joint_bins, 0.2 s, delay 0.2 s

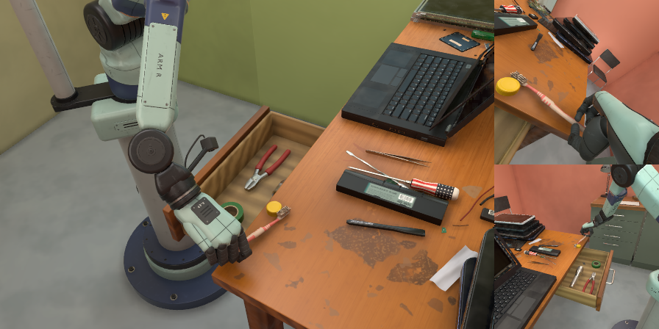R joints 54 50 -40 98 -72 -42 67, 168 -600 775, 4 -14 -99, 63 -77 14, 0, tips 19 36 106, 19 55 108, 6 45 63, -10 43 56, -22 41 51. Camera 173 -1063 1447, 7 71 -70, 98 -20 -10

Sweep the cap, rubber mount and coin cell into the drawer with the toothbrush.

127 126 126 134 130 125 123 0 128 128 128 128 128 128 128 128 128 128 128 128 128 128 128
